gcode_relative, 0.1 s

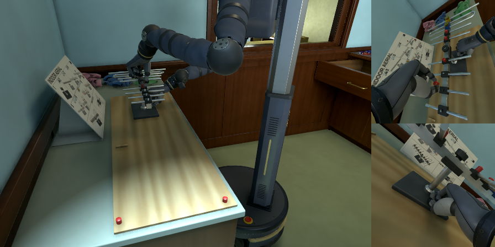R 474 166 791, 26 24 -93, 71 60 36, 0, tips 34 67 99, 20 42 63, 5 40 64, -10 37 58, -22 37 54. L 393 340 982, -1 0 -100, -94 34 1, 3, tips 15 -33 124, 17 -57 126, 6 -45 62, -10 -43 56, -22 -42 51. Base. Camera -166 1140 1298, 37 -80 -46, -91 -42 -1

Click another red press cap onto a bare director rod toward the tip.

T2 G91 G1 X6.1 Y-9.5 Z-3.9 A0.0 B0.0 C0.0 S0.0
